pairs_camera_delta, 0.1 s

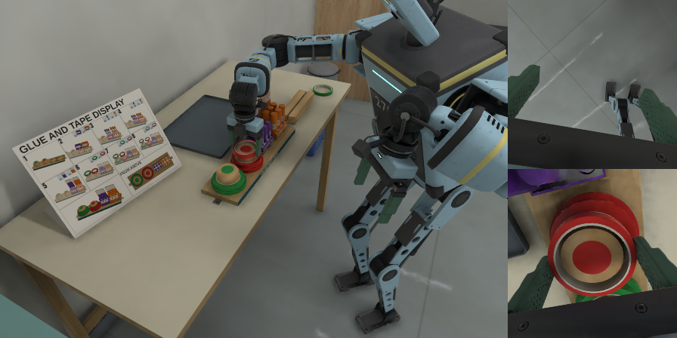R -27 -71 1261, 1 76 65, 88 30 -37, 86. L 246 60 775, -17 80 58, -18 -60 78, 110. Base. Camera 833, -3 -77 -64

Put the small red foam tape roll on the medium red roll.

R: position x=+0 y=+4 z=+3 rotation rx=+0.0 ry=+0.1 rz=-0.1 grip=-1 | L: position x=+0 y=+0 z=+0
